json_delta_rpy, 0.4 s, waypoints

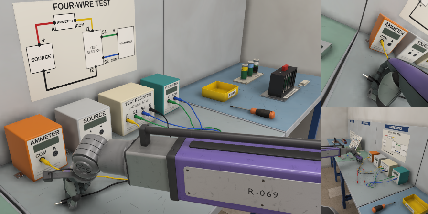R 704 -85 -3, 11 13 -98, 68 -73 -2, 0, tips 18 36 104, 20 55 102, 6 34 82, -9 30 74, -17 31 65. Base. Camera 304 426 532, 26 -88 -40, -96 -28 0

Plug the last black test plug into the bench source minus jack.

{"arm": {"position": {"x": -5.8, "y": -5.1, "z": 50.0}, "rotation": {"roll": 0.0, "pitch": 0.1, "yaw": -6.2}, "thumb": {"thumb_x": 2.7, "thumb_y": 22.5, "thumb_z": -17.4}, "index": {"index_x": 4.8, "index_y": -20.6, "index_z": -17.9}, "middle": {"middle_x": 0.1, "middle_y": -2.1, "middle_z": -6.6}, "ring": {"ring_x": 0.1, "ring_y": -1.7, "ring_z": -6.3}, "little": {"little_x": 1.3, "little_y": -0.7, "little_z": -6.9}}, "base": {"forward": 0.2, "left": -0.1, "turn_left": 0.0}}
